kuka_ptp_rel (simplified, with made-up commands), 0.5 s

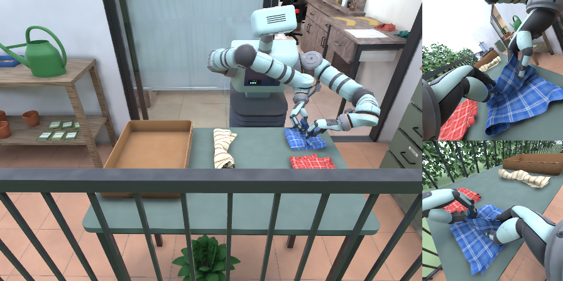R joints 139 13 -100 95 -143 107 -16, 540 132 851, 61 43 -67, 43 -88 -18, 0, tips 13 37 102, 17 47 105, 4 44 103. L joints 77 56 -34 77 154 -94 -25, 600 139 854, -18 -41 -89, -6 91 -41, 0, tips 10 -42 101, 17 -47 105, 3 -49 106. Torso joints 82. Base. Camera 1467 -206 1468, -81 -4 -59, -4 100 -2

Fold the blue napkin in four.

R: GRIP(0.4)
L: PTP_REL {A1 0.28, A2 -0.22, A3 -0.11, A4 -0.52, A5 0.04, A6 -0.22, A7 -0.05}
